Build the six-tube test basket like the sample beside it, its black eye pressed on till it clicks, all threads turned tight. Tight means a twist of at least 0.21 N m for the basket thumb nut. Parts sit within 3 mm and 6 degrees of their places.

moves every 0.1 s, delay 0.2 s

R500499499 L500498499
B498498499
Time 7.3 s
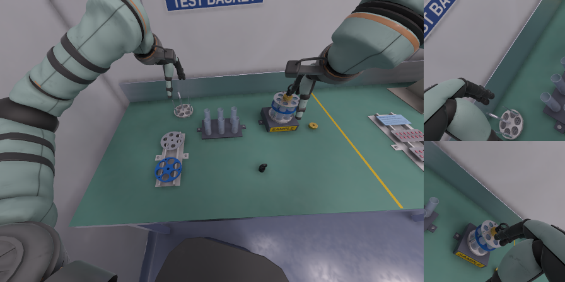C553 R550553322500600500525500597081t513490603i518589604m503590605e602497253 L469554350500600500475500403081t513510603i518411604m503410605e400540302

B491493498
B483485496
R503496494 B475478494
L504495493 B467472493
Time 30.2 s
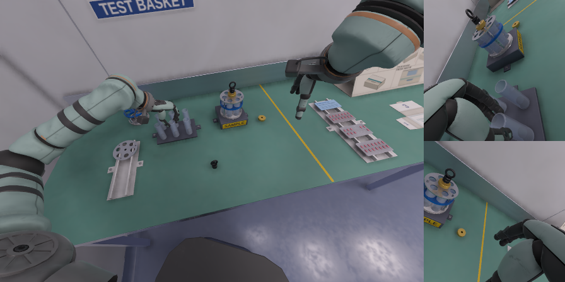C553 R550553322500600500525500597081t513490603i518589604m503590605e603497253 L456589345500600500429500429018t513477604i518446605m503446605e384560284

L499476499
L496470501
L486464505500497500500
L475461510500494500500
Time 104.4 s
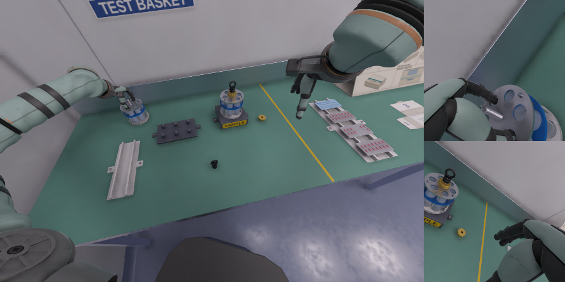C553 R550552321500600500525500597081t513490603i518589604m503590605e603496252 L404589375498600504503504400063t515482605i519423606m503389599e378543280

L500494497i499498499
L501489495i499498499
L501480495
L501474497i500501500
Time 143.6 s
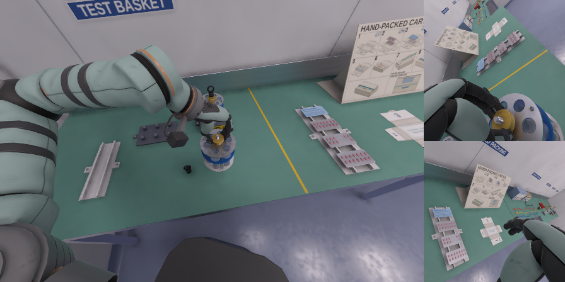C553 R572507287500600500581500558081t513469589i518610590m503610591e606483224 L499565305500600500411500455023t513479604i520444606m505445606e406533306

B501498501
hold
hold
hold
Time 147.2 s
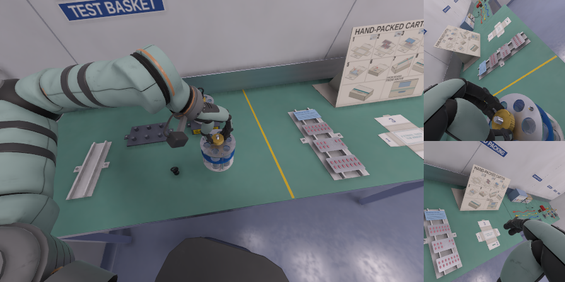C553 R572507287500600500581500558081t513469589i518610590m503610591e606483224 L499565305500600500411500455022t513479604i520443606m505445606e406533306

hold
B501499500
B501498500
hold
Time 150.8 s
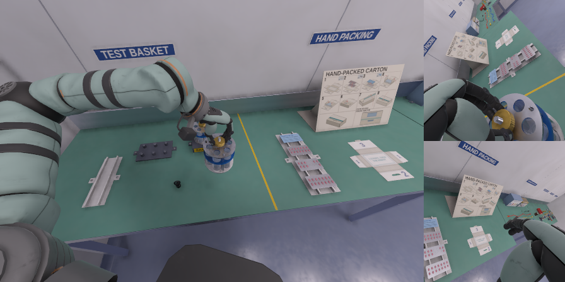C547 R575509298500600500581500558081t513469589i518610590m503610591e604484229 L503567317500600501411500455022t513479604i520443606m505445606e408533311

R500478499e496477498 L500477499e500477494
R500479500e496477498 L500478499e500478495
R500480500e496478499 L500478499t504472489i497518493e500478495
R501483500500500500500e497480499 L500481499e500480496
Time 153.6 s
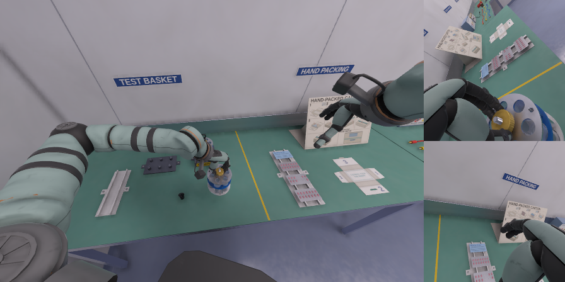C544 R561551313472594519555500583081t512475595i518604595m503605595e618504238 L505607325500600499410499455022t512479604i520444606m504444606e410555315

R480545507506486513500 L500531498
R481545507506487513500 L500523498
R481544507505487513500 L500515499
R480545507504486513500 L499509499t505472489
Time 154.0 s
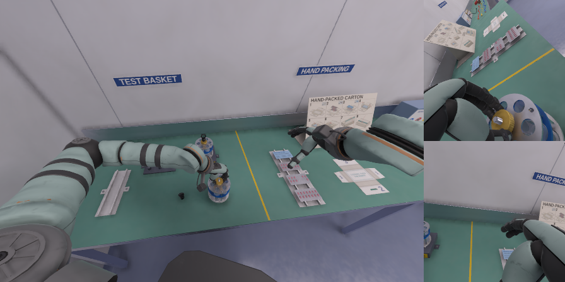C544 R552570317451585520537500593081t512473594i518605594m503605595e623516243 L505623325500600499410499455022t511479604i520444606m504444606e411566312

R480546508504486513500 L499504498
R480546508503487513500e501555514 L500500498
R480546508502487513500e497563511 L500498499
R481547508502487514500e493562509
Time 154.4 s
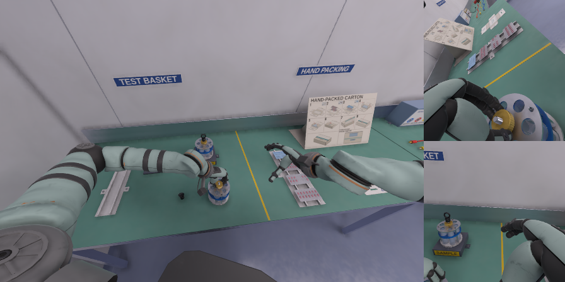C544 R542590320432573512517500598081t512473594i518605594m503605595e625534250 L505628325500600499410499455022t512479604i520443606m504445606e411570311

R481547508501487514500e486552513
R480546509501487513500
R479546510500487513500
R479547510499487513500
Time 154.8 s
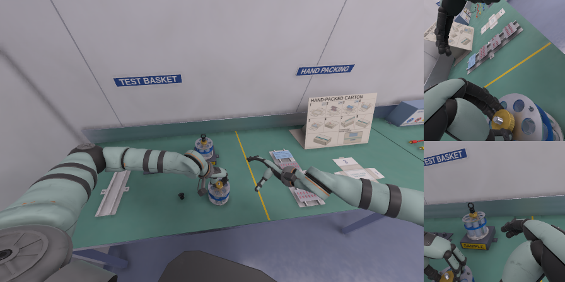C544 R533610324418557497497501600081t512473594i518605594m503605595e622558255 L505628325500600499411499455022t512479604i520443606m504445605e411571311

R480544509499488512500
R482542508498489510500
R486536505498492508500
R493526501500496504500
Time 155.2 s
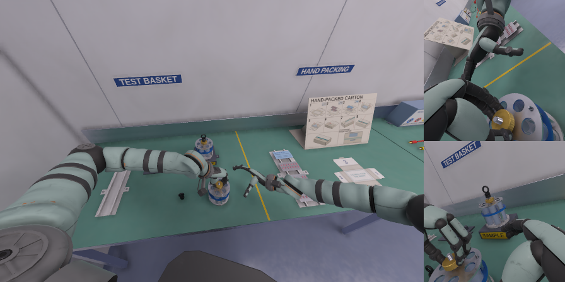C544 R524631328410539479477500597081t512473594i518605594m503605595e608567269 L505629325500600499411499455022t512479604i520443606m504445605e412571311

R498515499
R500506498
hold
hold
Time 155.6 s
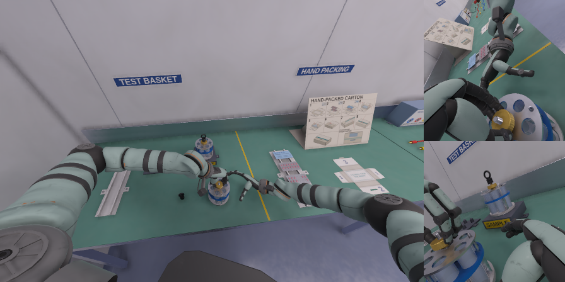C544 R521641329410534473471499596081t512473594i518605594m503605595e596578274 L505628325500600499410499455022t512479604i520443606m504445605e412571311

hold
hold
R496499495500502500500t500502502i500498502m500498502
R491501492500504500500t500505503i500496503m500495503
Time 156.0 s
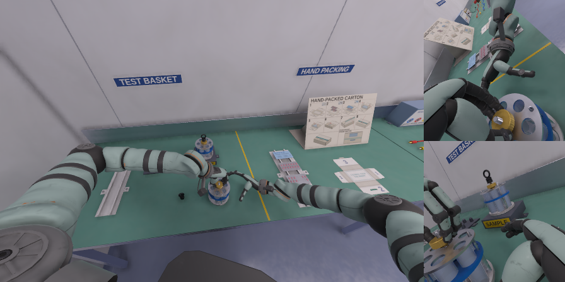C544 R521641329410534474472500596081t512473594i518605594m503605595e596578274 L505629325500600499410499455022t512479604i520443606m504445605e412571311

R486503492500503500500i500497502m500498502
R482505493t500510505i500493503m500496501
R480506493t500499499i500498501m500499501
R481505494t500502501i500497501m500498501
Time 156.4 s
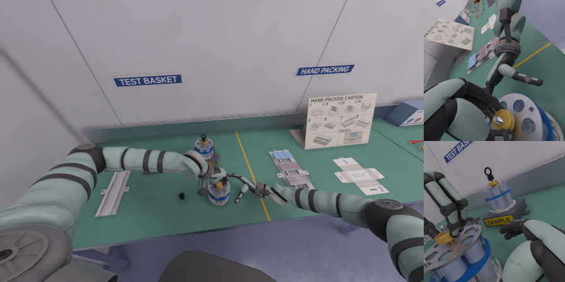C544 R516643327409534477475500597081t512477596i517601597m503602598e596580272 L505629325500600499410499455022t512479604i520443606m504445605e412571311

R483505494t501515505i500488504m500493502
R486504495t500500501i500501500m500500501
R492501497t501510504i500494503m500496502
R498499498t500491496i500508497m500504499
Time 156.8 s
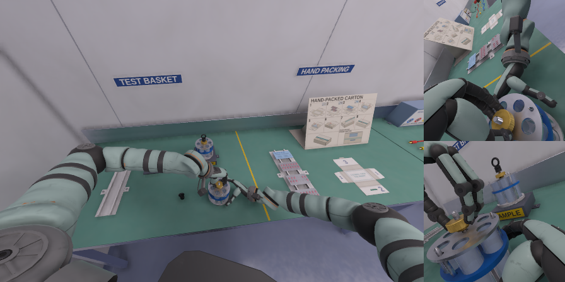C544 R509646324409534477475500597081t513487600i517592600m503597599e592585272 L505629325500600499410499455022t512479604i520443606m504445605e412571311

hold
Rm500503499
Rt500499500i500499501m500498502
Rt500504502i500495503m500495503
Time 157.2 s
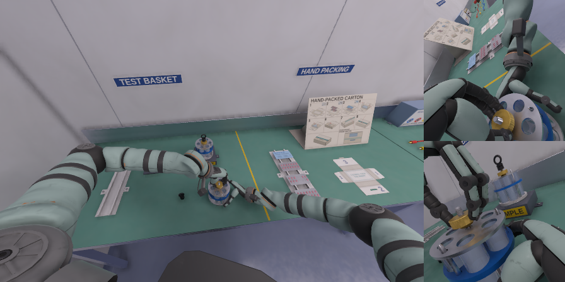C544 R507647324409534477475500597081t513480598i517599598m503600599e591586272 L505629325500600499410499455022t512479604i520443606m504445605e412571311

Rm500495503
Rt500504502i500495503m500495503
Ri500496503m500495503
Ri500496503m500495503
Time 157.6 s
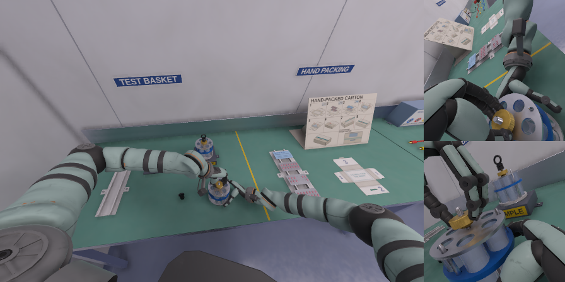C544 R507647324409534477475500597081t513483599i517595600m503596602e591586272 L505629325500600499410499455022t512479604i520443606m504445605e412571311

Rt500501501i500495503m500495502
Rt500502501i501498500m500495501
Rt500504503m500495501
Rt500505502m500495500
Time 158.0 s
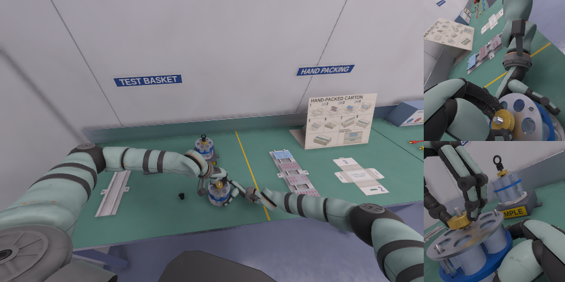C544 R507646324409534477476500597081t513485601i517592603m503590605e591586272 L505628325500600499410499455022t512479604i520444606m504445605e412571311

Rt500506502i500502499m500495500
Rt500507502i500502499m500496500
Rt500507502i500502499m500495500
Rt500501501m500495500
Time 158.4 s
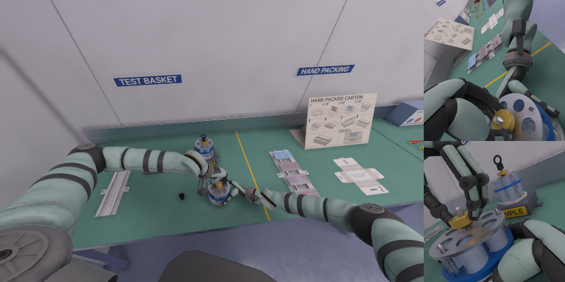C544 R507647324409534477475500597081t513490603i518592602m503584605e591586272 L505629325500600499410499455022t512479604i520443606m504445605e412571311

Rt500503501i500499501m500499500
R500498499t500510502i500494502m500497500
Rt500517503i499490503m500495500
Rm500494500
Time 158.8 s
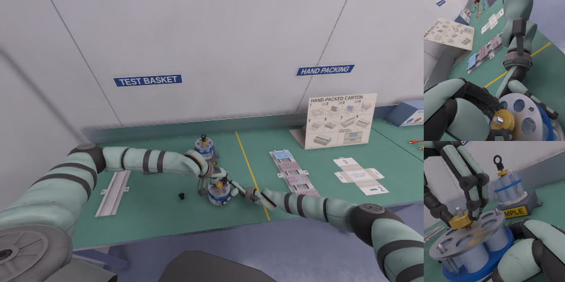C544 R507647324409534477475500597081t513492604i518593602m503582605e591586272 L505629325500600499410499455022t512479604i520443606m504445605e412571311

Rt501515503m500491500
Rt502517501i500493504m500487500
Ri501493503
hold
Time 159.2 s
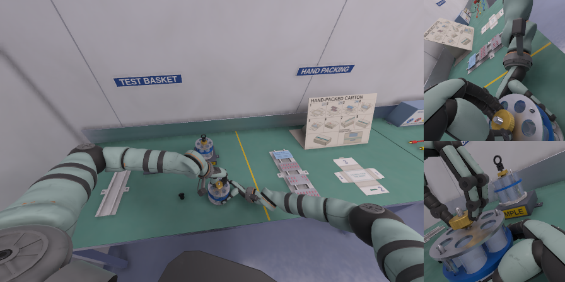C544 R507646324409534477475500597074t512498606i517587604m504582605e591586272 L505629325500600499410499455022t512479604i520444605m504445605e412571311

Ri501493502
Rt500515501i501494502
Rt500516501
Rm499492499
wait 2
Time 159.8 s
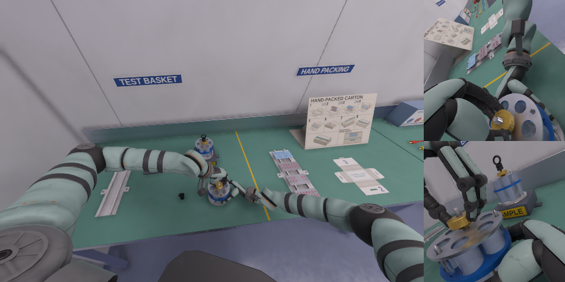C544 R507646324409534477476500597072t513498605i517587605m504579606e591586272 L505628325500600499410499456022t512479604i520444605m504445605e412571311

hold
Rt500516501i501494502
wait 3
Rm500493500
hold
hold
Ri502493502
hold
Ri502494502
hold
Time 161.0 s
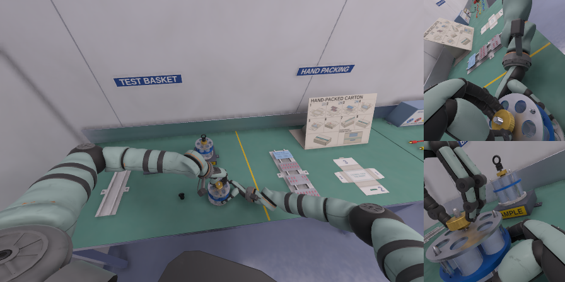C544 R507646324409534477476500597073t513498605i517588605m504578606e591586272 L505628325500600499410499456022t512479604i520444605m504445605e412571311

hold
hold
hold
hold
hold
Ri501495502
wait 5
Lt506471489i498518493m501511496
hold
Rt500517501
hold
hold
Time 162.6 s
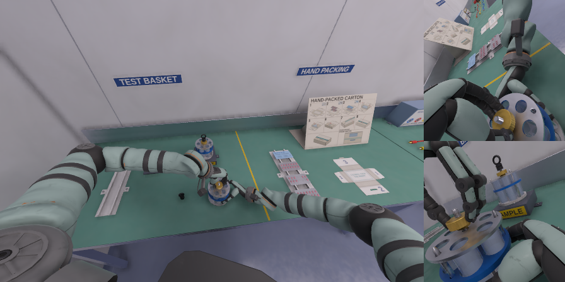C544 R507646324409534477476500597073t512498605i518588605m504578606e591586272 L505628325500600499410499456022t514480604i521444605m506445605e412571311

hold
hold
hold
Rt501517501
hold
hold
hold
hold
hold
hold
hold
Rm499493500
hold
hold
Rt502517501
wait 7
Rt501518501
hold
hold
hold
L501497499500502499500
L501497499500514500500
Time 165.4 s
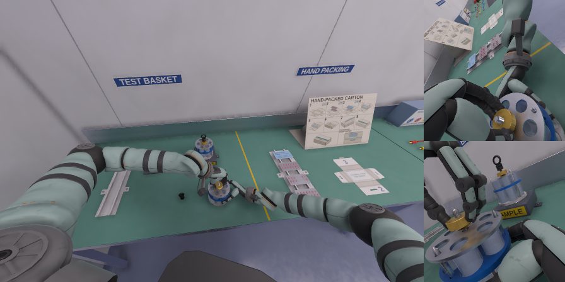C544 R507646324409534477476500597073t513498605i518588605m503578606e591586272 L505628325499600499410499455022t514480604i521444605m506445605e412571311

L501498499500528500500
L502497499500535499500
L502497499500538499500
L502497499500542500500
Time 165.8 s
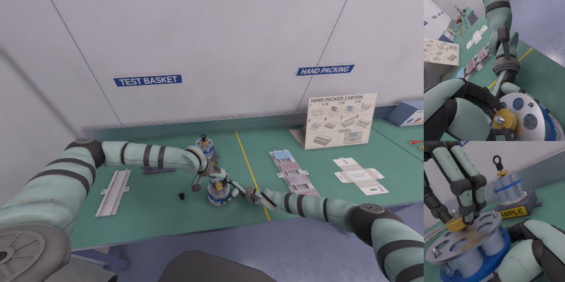C544 R507647324409534477476500597073t512498605i518588605m503578606e591586272 L505629325499600499402499482022t515480604i521444605m506446605e412567313

L502496499500546500500t501471489i496518493m499509496
L502496498500549499500
L502496498499551499500
Ri500495501 L502496498499551499500
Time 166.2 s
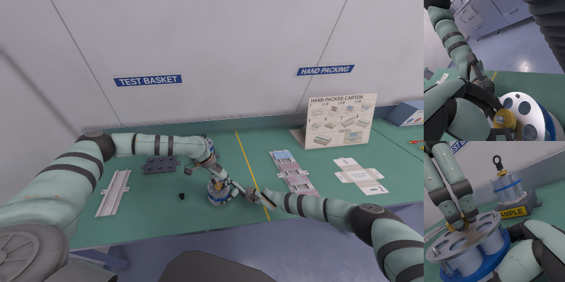C544 R507646324409534477476500597072t513498605i518588605m503578606e591586272 L505629325499600500411499546022t516480604i520444605m506446605e418564316

L502497497500551500500
L502497497500551500500
L501496497500551500500t500470488
Rt500518501m500494499 L500496497501551500500
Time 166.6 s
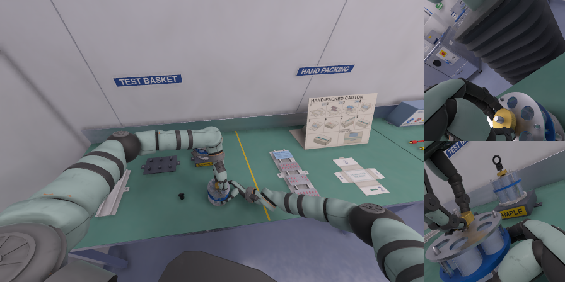C544 R507646324409534477476500597073t513498605i517588605m503578606e591586272 L506629324500600500468500595022t516480604i520444605m505446605e434567319

L500497498501550500500
Ri501495501 L500497498500550500500t500471489
Rm500494500 L499497498500551500500
L499497499501551500500
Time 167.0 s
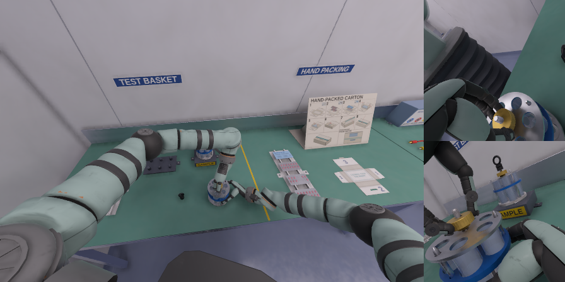C544 R507646324409534477476500597073t513498605i517588605m503578606e591586272 L505629324500600500542500591022t515479604i520443605m505445605e451565320

L500496499501551500500e517492499
L499497499501551500500e512487501
L499497499501551500500e505491501
Ri502495501 L499496499500545500500e500494501
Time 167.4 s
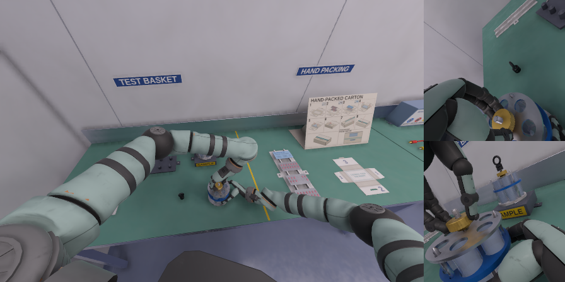C544 R507646324409534477476500597073t512498605i517588605m504578606e591586272 L505628323501600500593500537022t513479604i520443605m505444606e460563319

L499497499500537500500e496499501
L499497500500522500500
Lm500512495
hold
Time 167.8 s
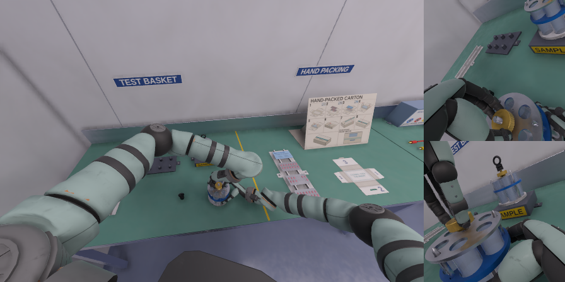C544 R507647324409534477476500597073t512498605i518588605m504578606e591586272 L505629324500600499597500476022t512479604i520443605m505444606e460561320

hold
hold
Ri500495501
hold
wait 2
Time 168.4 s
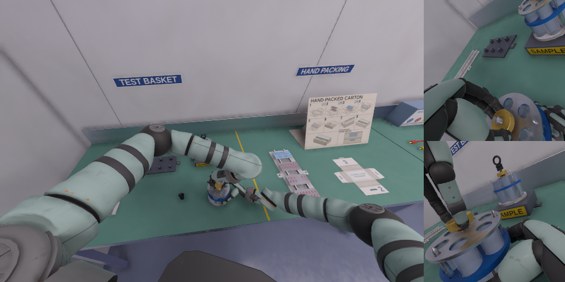C544 R507646324409534477476500597073t513498605i517588605m504578606e591586272 L505629324500600499597500474022t511479604i520443605m506444606e459561320

Lt505472489
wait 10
Rt501519501
Lt506472489
hold
hold
hold
Ri501495501
hold
hold
L500497499
hold
hold
hold
hold
hold
Rt500519501
hold
hold
hold
Rt501519501
hold
hold
L500496500t506474491i498517495m499511496
Rm499494499 L501497500t503488497i499508498m499505498
Lt500501500i499500500m501500500
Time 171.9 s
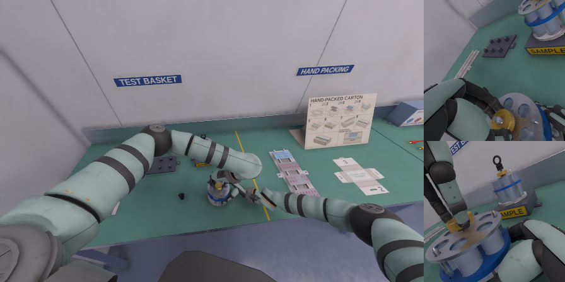C544 R507646324409534477475500597073t512498605i517588605m504578606e591586272 L505629324500600499596500474023t512479604i520443605m506444606e459561320

L501497500501497500500i499499500m501499500
L500497500501483500500t500501500i500499500m501499500
L500498500500467500500t500502500i500498500m500499500
L500498500500455500500t500504499i500497499m500498499
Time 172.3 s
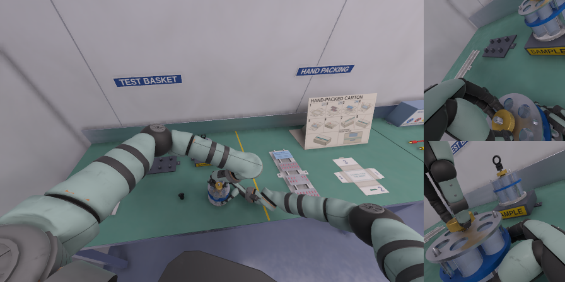C544 R507647324409534477476500597073t512498605i517588605m503578606e591586272 L505628324500600500597500475026t512481604i520441606m506442606e460560320

L500498499500449500500t501508500i500492500m500493499
L500498499500446500500t501506500i500494500m499493498
L499498499500446500500t500503501
L498498499500447500500m499499500
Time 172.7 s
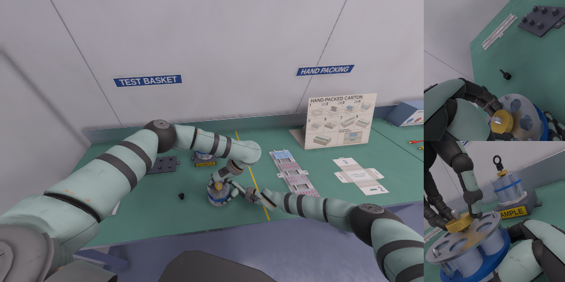C544 R507647324409534477475500597072t512498605i517588605m503578606e591586272 L505628324500600500593500537035t512484604i520437605m506437606e463557320

L498498499500446499500t500499500m500501501
Rt502519501 L499499499500446499500i500501500
L499499499500447500500
L498499499500447500500m500501500e457500500
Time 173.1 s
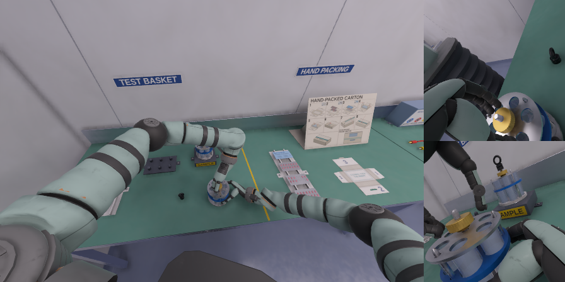C544 R507647324409534477475500597072t512498605i517587605m503578606e591586272 L505628324500600500535500594042t513488605i520434606m505433605e454557321

L499499499500446499500
L499499499500446499500
L498499498500447499500e459489494
L499498498500447500500
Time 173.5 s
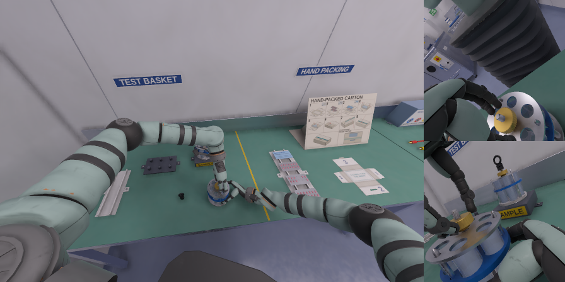C544 R507647324409534477475500597072t512498605i517587605m503578606e591586272 L505628324499600500455500590040t513487604i520435606m505434606e436557321

L500498499501448500500
Rm500493500 L500498498501460499500e499465501
L500498497500472498500e509466502
L500498497499476499500e505485501
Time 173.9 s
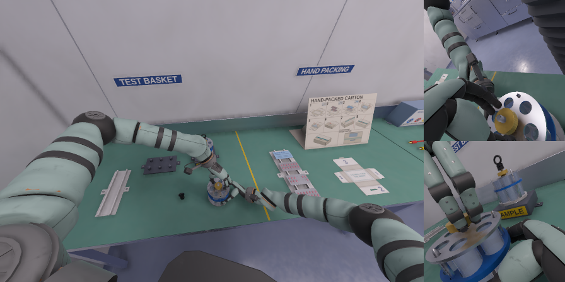C544 R507646324409534477475500597072t512498605i517587605m503578606e591586272 L505628325498600500404498529040t513487604i520435606m505434606e423548320

L501498496499475500500
Rt503519501 L500500496500469500500
Rt502519501 L500498499501459500500
L500498501501451500500
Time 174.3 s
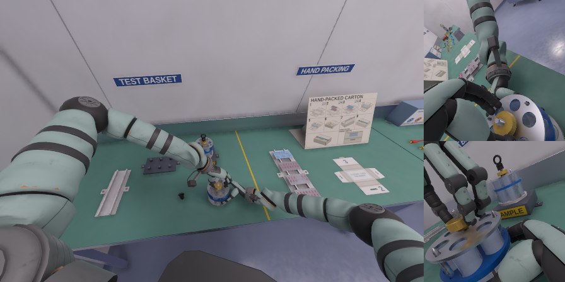C544 R507646324409534477475500597072t512498605i517587605m503578606e591586272 L505628324499600499401499489040t513487604i520435606m505434606e421542320

L501498501501447500500
L501498500501446500500e524529501
L501499499501446500500
L501499498501448501500e540521504
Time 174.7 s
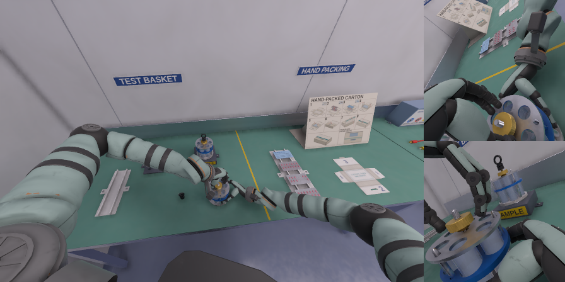C544 R507646324409534477475500597072t512498605i517587605m503578606e592585272 L505628324500600499431499428040t513487604i520435606m505434606e419560317

L500499498501454501500
L500498498501466501500
L501498498500484501500
L500499498500496501500
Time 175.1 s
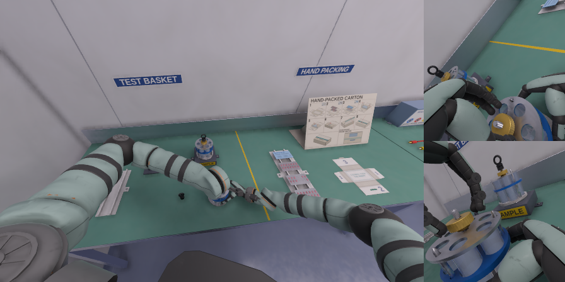C544 R507647324409534477475500597072t512498605i517587605m503578606e591586272 L505628325501600499501499400040t513487604i520435606m505434606e433570318

hold
hold
hold
hold
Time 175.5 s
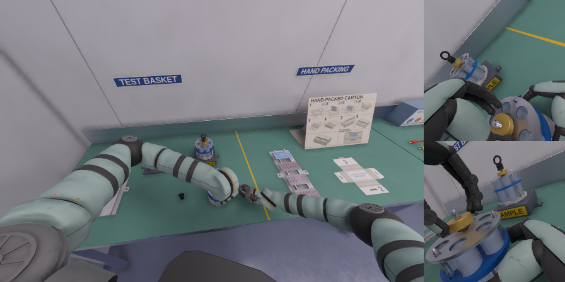C544 R507646324409534477475500597072t512498605i517587605m503578606e591586272 L505628324501600500515500401040t513487604i520435606m505434606e437570318

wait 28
Ri500496501
hold
hold
hold
hold
hold
hold
hold
hold
hold
L499499499t500498500i500504500m500503500
L498500498t500495500i500506500m500506500
L497500497i500506500
L497500497t500496500i500506500m500506500
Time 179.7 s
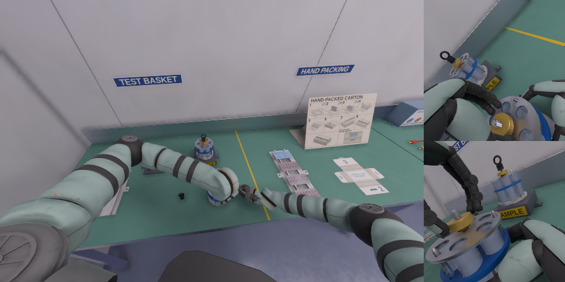C544 R507646324409534477475500597072t512498605i517588605m503578606e591586272 L505628324500600500515500401039t513486604i520435606m505435606e437570318

Lt500496500i500506500m500506500
Lt500496500i500502500m500506500
Lt499500500i500503499m500501499
L500499499500502500500t500495499i499505499m500503499
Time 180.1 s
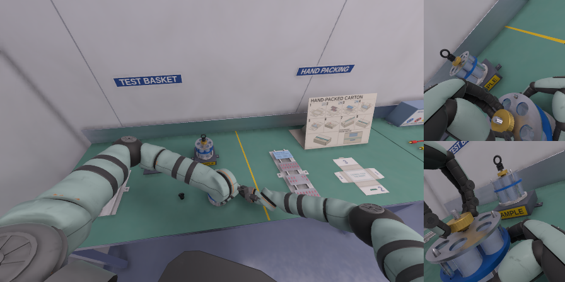C544 R507646324409534477475500597072t512498605i517588605m503578606e591586272 L504629324500600500515500401027t513482605i520442606m505442606e437571318

L500499499500516500500t501489497i499507498m500505497
L500499498500532500500t501486497i499508498m500507498e473494498
L499499498500544500500
L499498499500551500500t500487497i499509498m500507498
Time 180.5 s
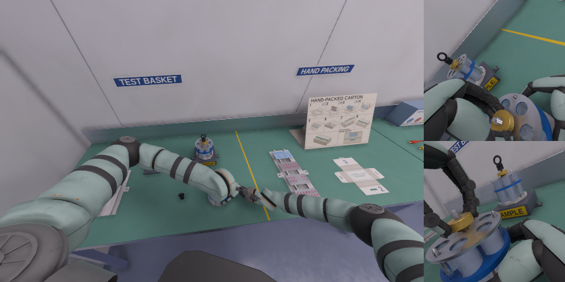C544 R507647324409534477476500597072t512498605i517588605m503578606e591586272 L504629324500600500505500400025t513481604i520443606m505443605e434571318

Ri501495501 L499498499500553499500e465474496
L499499498500554499500
L500499498499553500500
L500499498499549500500e506456508
